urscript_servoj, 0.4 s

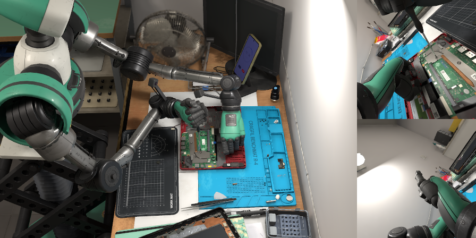R joints 31 0 -62 83 87 100 -3, 515 -16 224, 93 -2 36, -8 -99 15, 0, tips 54 100 77, 23 46 56, 5 45 53, -12 42 46, -29 40 43. L joints 53 4 -34 57 60 -81 -69, 555 -10 10, 0 1 -100, 6 100 1, 1, tips 18 -35 106, 18 -59 108, 7 -43 74, -10 -40 65, -21 -39 59. Torso joints 226. Base. Camera 439 -1183 1246, -2 73 -68, 100 -3 -6
servoj([0.5470, -0.0017, -1.0743, 1.4479, 1.5208, 1.7394, -0.0450]) # right
rq_move(255) # right
set_thumb([0.054, 0.100, 0.077]) # right
set_index([0.023, 0.046, 0.056]) # right
set_middle([0.005, 0.045, 0.053]) # right
set_ring([-0.012, 0.042, 0.046]) # right
set_little([-0.029, 0.040, 0.043]) # right
servoj([0.9337, 0.0633, -0.5965, 0.9933, 1.0406, -1.4183, -1.1963]) # left
rq_move(253) # left
set_thumb([0.018, -0.035, 0.106]) # left
set_index([0.018, -0.059, 0.108]) # left
set_middle([0.007, -0.043, 0.074]) # left
set_ring([-0.010, -0.040, 0.065]) # left
set_little([-0.021, -0.039, 0.059]) # left
set_torso([0.226])
set_base([0.000, 0.000, 0.0000])

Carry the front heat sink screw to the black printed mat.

servoj([0.5387, 0.0260, -1.0860, 1.4771, 1.5367, 1.7002, -0.0260]) # right
set_thumb([0.055, 0.100, 0.077]) # right
set_index([0.023, 0.048, 0.055]) # right
set_middle([0.005, 0.047, 0.052]) # right
set_ring([-0.013, 0.043, 0.045]) # right
set_little([-0.029, 0.042, 0.044]) # right
servoj([0.9302, 0.0619, -0.6004, 0.9836, 1.0351, -1.4120, -1.1996]) # left
rq_move(248) # left
set_index([0.017, -0.062, 0.111]) # left
set_middle([0.006, -0.044, 0.075]) # left
set_ring([-0.010, -0.040, 0.066]) # left
set_little([-0.021, -0.038, 0.059]) # left
